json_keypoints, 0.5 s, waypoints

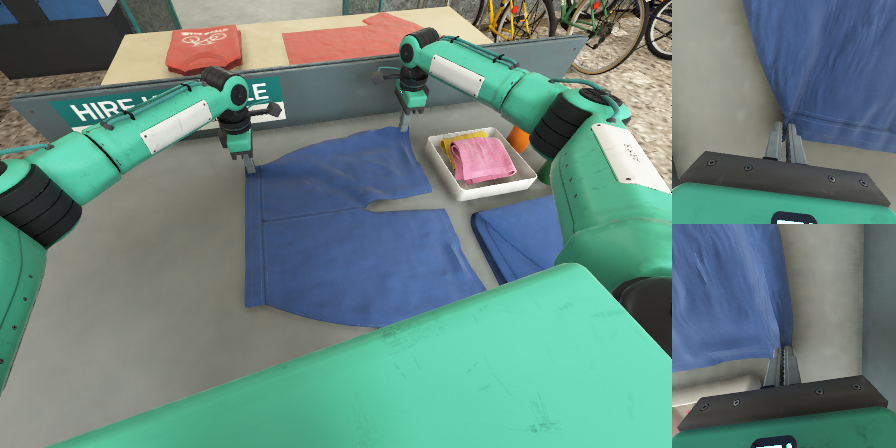R 731 -434 42, -1 -1 -100, 99 -16 0, 3. L 712 14 34, 0 0 -100, -99 13 0, 7. Base. Camera 126 -25 545, 55 -18 -82, -32 -95 0
{"right": {"points": [731.6, -432.5, 161.6, 719.8, -432.3, 41.6, 742.1, -436.1, 41.6]}, "left": {"points": [712.5, 14.5, 153.7, 698.9, 16.1, 33.7, 725.6, 12.6, 33.7]}, "base": [0.0, 0.0, 0.000]}

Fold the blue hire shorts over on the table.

{"right": {"points": [695.4, -428.8, 232.0, 682.5, -427.2, 112.0, 707.5, -431.6, 112.0]}, "left": {"points": [686.0, 19.1, 197.9, 672.0, 20.0, 77.9, 698.8, 16.7, 77.8]}, "base": [-0.1, 0.1, 0.000]}
